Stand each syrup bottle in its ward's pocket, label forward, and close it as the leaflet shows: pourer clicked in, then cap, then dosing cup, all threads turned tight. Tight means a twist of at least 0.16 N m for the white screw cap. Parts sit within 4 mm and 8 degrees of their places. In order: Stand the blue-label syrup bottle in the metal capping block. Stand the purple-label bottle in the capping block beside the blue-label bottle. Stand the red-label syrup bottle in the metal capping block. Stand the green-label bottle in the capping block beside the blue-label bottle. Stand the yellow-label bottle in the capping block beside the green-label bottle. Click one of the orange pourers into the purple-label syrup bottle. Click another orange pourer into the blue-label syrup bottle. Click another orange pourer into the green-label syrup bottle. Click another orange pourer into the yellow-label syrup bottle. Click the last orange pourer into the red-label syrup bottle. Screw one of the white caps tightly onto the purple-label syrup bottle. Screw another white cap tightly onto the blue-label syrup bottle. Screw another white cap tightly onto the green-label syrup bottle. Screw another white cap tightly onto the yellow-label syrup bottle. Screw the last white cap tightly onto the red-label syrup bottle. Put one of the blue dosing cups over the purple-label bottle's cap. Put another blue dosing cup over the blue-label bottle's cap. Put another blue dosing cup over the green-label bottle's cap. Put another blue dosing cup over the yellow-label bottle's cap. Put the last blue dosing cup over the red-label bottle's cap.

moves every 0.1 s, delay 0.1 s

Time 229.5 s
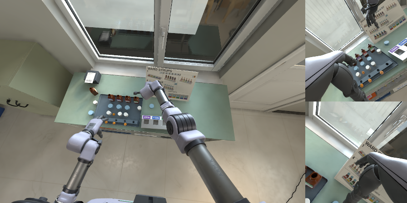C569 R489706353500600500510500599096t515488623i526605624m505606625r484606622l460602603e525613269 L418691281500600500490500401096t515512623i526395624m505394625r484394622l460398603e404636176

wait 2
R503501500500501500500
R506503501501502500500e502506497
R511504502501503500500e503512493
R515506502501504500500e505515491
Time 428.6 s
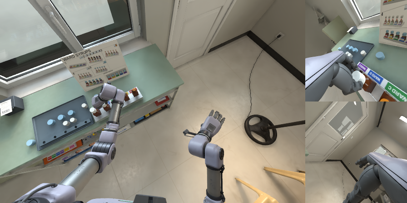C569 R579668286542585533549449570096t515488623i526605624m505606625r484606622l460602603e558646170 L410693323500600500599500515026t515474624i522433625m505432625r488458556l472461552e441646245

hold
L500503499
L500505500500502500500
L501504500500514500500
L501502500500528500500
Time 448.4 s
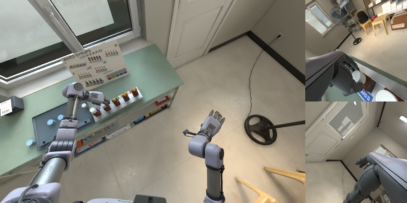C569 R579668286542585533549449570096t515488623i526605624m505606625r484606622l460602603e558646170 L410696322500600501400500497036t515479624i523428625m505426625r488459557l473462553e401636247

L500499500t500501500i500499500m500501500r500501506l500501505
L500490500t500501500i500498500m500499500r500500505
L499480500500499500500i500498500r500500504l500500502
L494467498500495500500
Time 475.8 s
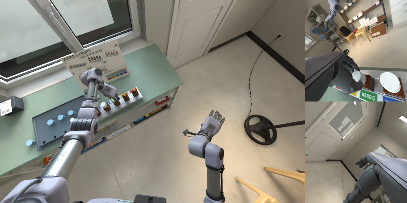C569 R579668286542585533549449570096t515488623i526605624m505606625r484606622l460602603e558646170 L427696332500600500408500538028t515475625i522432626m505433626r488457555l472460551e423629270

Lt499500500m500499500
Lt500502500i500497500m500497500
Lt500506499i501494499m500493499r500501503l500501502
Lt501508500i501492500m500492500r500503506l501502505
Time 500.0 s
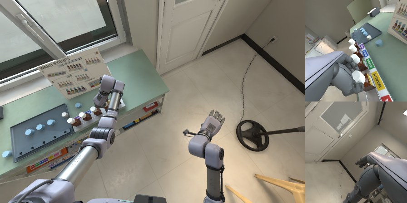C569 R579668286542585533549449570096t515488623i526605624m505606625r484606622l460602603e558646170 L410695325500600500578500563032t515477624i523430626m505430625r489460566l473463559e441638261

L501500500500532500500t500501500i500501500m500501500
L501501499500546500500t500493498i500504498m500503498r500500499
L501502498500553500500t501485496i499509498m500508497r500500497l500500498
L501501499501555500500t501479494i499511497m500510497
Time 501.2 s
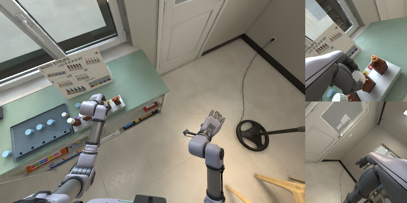C569 R579668286542585533549449570096t515488623i526605624m505606625r484606622l460602603e558646170 L411696324499600500511500401026t515474624i522433626m505433625r488459558l473462554e420650219

L500500500500555499500
L499500500500556499500r500499498l500499498
L499500500500555498500
L499500500500555498500
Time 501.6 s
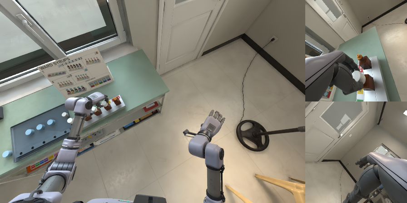C569 R579668286542585533549449570096t515488623i526605624m505606625r484606622l460602603e558646170 L411696324498600500437499423026t516474624i522433626m505433625r488458556l473461552e401642225

L499500500500556498500
L500500501500554499500
L501499501499545499500
L501499501499534499500
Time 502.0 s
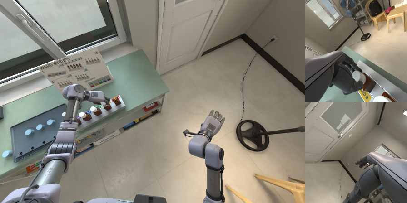C569 R579668286542585533549448570096t515488623i526605624m505606625r484606622l460602603e557646170 L410696324499600501400499491026t516474624i522433626m505433625r488458556l472461551e401637244

L500500500499529500500
L500500500499529500500
L501500501499528500500
L501500501499527500500
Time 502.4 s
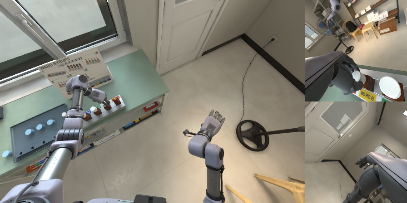C569 R579668286542585533549448570096t515488623i526605624m505606625r484606622l460602603e557646170 L410696324500600501406500533026t516474624i522433626m505433625r488458556l472461551e408632259

L501499500499517500500
hold
hold
hold
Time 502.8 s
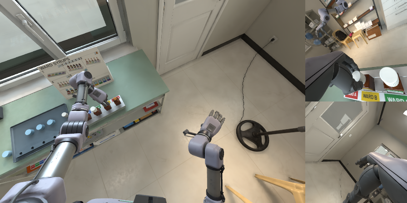C569 R579668286542585533549449570096t515488623i526605624m505606625r484606622l460602603e557646170 L410696324500600500414500551026t516474624i522433626m505433625r488458556l472461551e414629266

Lt500480494i499511497m500509497r500499500l500499500
L500500500500499500500t500490498i500505499m500504499
L500500500500497500500t500501500i500500501m500501500r500501500l500501500
L500500500500496500500i500499500m500500499r500501500l500501500
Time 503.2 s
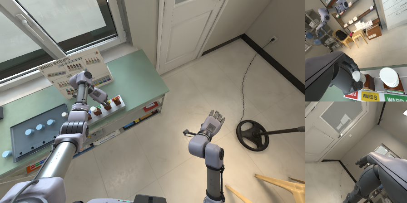C569 R579668286542585533549449570096t515488623i526605624m505606625r484606622l460602603e558646170 L410696324500600500414500550027t515474624i522433626m505433625r488457556l472460551e414629266

L500500500500494500500t500501500m500499500
L500500500500484500500i500499500
L500500500501471500500t500501500i500498500m500498500
L500501499501461500500t501504500i501494500m500495500r500500501l500500501
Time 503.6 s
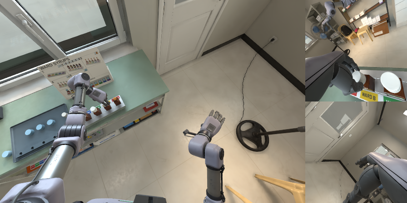C569 R579668286542585533549449570096t515488623i526605624m505606625r484606622l460602603e558646170 L410696324500600500406500534031t515477625i522431626m505431625r488458556l472461551e411631263

L500501499500454499500t500505500i501494499m500496500r500501505l500501504
L501500499500450499500t500503500i500496499r500501506l500501505
L501500499501448499500t499500500i500500499m500499500r500500506l500501505
L501500499501449499500i500501500r500501505l500501504
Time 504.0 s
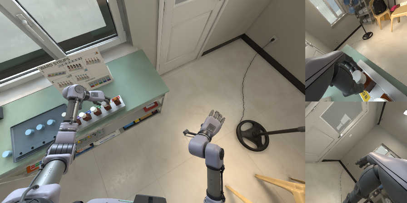C569 R579668286542585533549449570096t515488623i526605624m505606625r484606622l460602603e558646170 L410696324499600499406499467039t515481624i523425625m505427625r489459561l473462555e400637244

L501500500501453499500r500501504l500500503
L501499501502470499500r500501503l500500502
hold
hold
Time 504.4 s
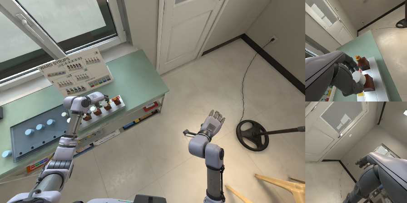C569 R579668286542585532549449570096t515488623i526605624m505606625r484606622l460602603e558646170 L411696324500600500436500423038t515480624i523426625m505427625r489460565l473462559e398641227

hold
L501501500500502500500t500498500i500502500m500502500
L500501500500505500500t500494500i500505500m500506500
L500500500500510500500t500491500i499508500m500509500
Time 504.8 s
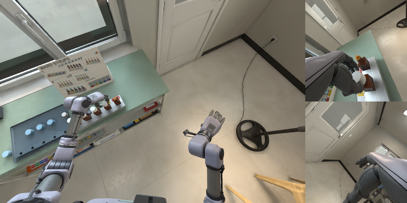C569 R579668286542585533549449570096t515488623i526605624m505606625r484606622l460602603e558646170 L411696324500600500435500424036t515479624i523427625m505428625r489460566l473462559e398641227

L499499500500515500500t501500500i500505500m500505500
L499500500500523500500t500502500i500505500m500500499
L499500500500531500500t500493498i500502499m500503498
L500500501500534500500t500483496i500505499m500506498r500500498l500500498
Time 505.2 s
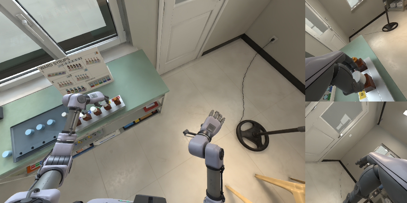C569 R579668286542585533549449570096t515488623i526605624m505606625r484606622l460602603e558646170 L410696324500600501417500444030t516478625i522433626m505432625r489460566l473462559e397639231

L500500501499534500500t501476493i499508497m500510497r500500497
L500499500499534500500t500477493i499510497m500511496l500500497
L500499500500535500500r500500497
L500500500500535501500t499479494r500500497l500500498
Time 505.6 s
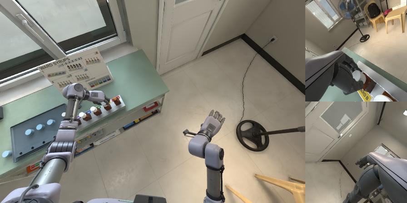C569 R579668286542585533549448570096t515488623i526605624m505606625r484606622l460602603e557646170 L410696324500600501400501491026t517474624i522433625m505433625r489460563l473462557e401636246

L500500501499533501500t498479494l500500498
L500500500500500500500t496479494i499511497r500500497l500500498
hold
Lt494479493r500499497l500499498
